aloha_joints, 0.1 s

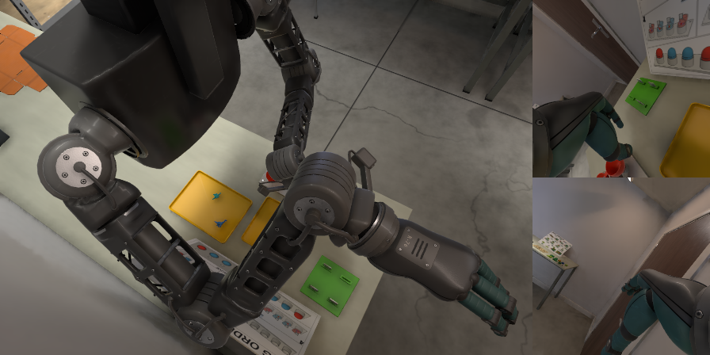R joints 48 13 -26 121 3 -98 30, 587 -119 522, 50 1 -87, 87 0 50, 96, tips 15 -12 123, 21 106 124, 4 106 125, -13 107 122. L joints 9 24 -62 122 -13 -85 40, 349 21 106, 7 19 -98, -93 36 1, 20, tips 15 -22 125, 15 -71 125, 6 -43 74, -10 -40 66. Torso joints 468. Base. Camera 454 -290 995, -29 35 -89, 84 53 -7
[0.159, 0.415, -1.077, 2.137, -0.229, -1.484, 0.696, 0.21, 0.015, -0.022, 0.125, 0.015, -0.071, 0.125, 0.006, -0.043, 0.074, -0.010, -0.040, 0.066, 0.839, 0.227, -0.462, 2.105, 0.054, -1.707, 0.518, 1.00, 0.015, -0.012, 0.123, 0.021, 0.106, 0.124, 0.004, 0.106, 0.125, -0.013, 0.107, 0.122, 0.468, 0.000, 0.000, 0.000]

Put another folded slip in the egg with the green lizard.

[0.126, 0.350, -0.981, 2.048, -0.125, -1.325, 0.809, 0.21, 0.015, -0.022, 0.125, 0.015, -0.071, 0.125, 0.006, -0.043, 0.073, -0.010, -0.041, 0.066, 0.839, 0.228, -0.462, 2.106, 0.055, -1.707, 0.518, 1.00, 0.015, -0.012, 0.123, 0.021, 0.106, 0.124, 0.004, 0.106, 0.125, -0.013, 0.107, 0.122, 0.468, 0.000, 0.000, 0.000]
